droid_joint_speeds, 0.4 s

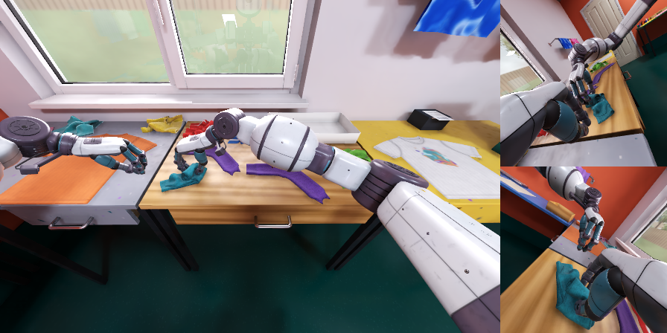R joints 105 19 -71 92 83 -52 -18, 727 225 794, 2 24 -97, 13 96 24, 28, tips 22 31 153, 29 80 155, 6 78 155. L joints 84 79 -51 99 134 -55 -68, 691 391 826, 15 -33 -93, -35 86 -37, 0, tips 19 -52 152, 31 -65 155, 6 -65 154. Torso joints 267. Base. Head 0 42. Camera 265 0 1222, 74 0 -67, 0 -100 0

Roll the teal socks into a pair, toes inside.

[0.00, 0.01, 0.00, 0.01, 0.00, 0.00, 0.00, 0.89, 0.000, 0.016, 0.000, 0.000, -0.016, 0.000, 0.000, -0.019, 0.000, 0.00, 0.00, 0.00, 0.00, 0.00, 0.00, 0.00, 1.00, 0.000, 0.000, 0.000, 0.000, 0.000, 0.000, 0.000, 0.000, 0.000, 0.000, 0.000, 0.000, 0.000, 0.00, 0.00]
